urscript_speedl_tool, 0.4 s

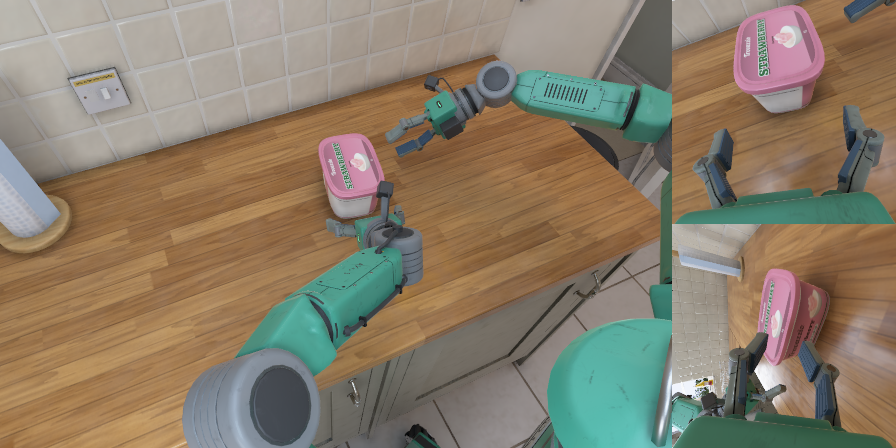R 128 670 680, -83 51 -20, 50 86 12, 41. L 57 724 532, -19 60 78, 97 0 24, 116. Base. Camera 792, 0 81 58, 100 0 0

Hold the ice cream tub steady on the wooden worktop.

speedl(in_tool([0.009, 0.007, 0.001, 0.04, 0.01, 0.01]), a=5) # right
rq_move(166) # right
speedl(in_tool([-0.001, 0.014, 0.012, -0.01, 0.05, 0.01]), a=5) # left
rq_move(0) # left
set_base([0.000, 0.000, 0.000])
